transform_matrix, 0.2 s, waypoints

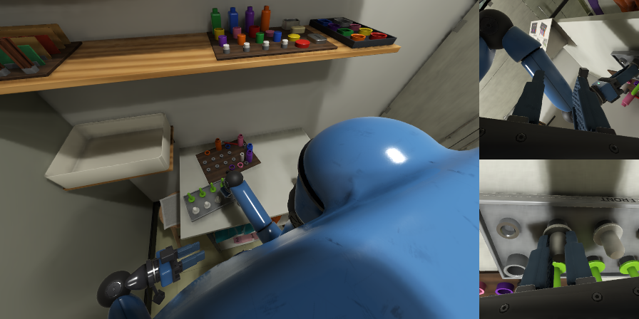R 426 -234 848, 26 2 -96, -6 100 0, 19. L 239 11 1021, -17 -92 -36, 87 3 -50, 36. Base. Head -38 52. Camera 85 -45 1639, 48 -38 -79, -62 -78 0
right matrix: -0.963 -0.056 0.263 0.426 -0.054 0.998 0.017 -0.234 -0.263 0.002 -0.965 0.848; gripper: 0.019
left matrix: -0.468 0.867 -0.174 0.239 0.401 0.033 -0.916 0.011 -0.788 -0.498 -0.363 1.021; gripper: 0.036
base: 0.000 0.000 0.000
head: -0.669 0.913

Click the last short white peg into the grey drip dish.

right matrix: -0.971 -0.056 0.232 0.423 -0.053 0.998 0.019 -0.234 -0.233 0.006 -0.972 0.820; gripper: 0.000
left matrix: -0.470 0.865 -0.175 0.242 0.402 0.033 -0.915 0.010 -0.786 -0.500 -0.363 1.020
